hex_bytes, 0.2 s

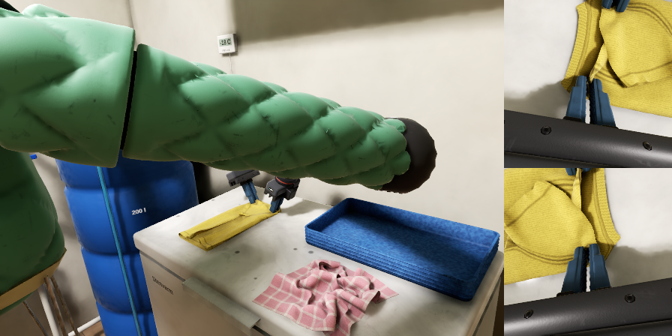R 29 486 1044, -30 90 32, 72 -1 69, 6. L -40 486 1132, 31 90 -32, -72 0 -69, 7. Base. Camera 504, -3 31 95, 100 10 0

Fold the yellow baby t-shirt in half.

80180780B800800800F8B7FE8037FF7F97F77FDF2B800800800
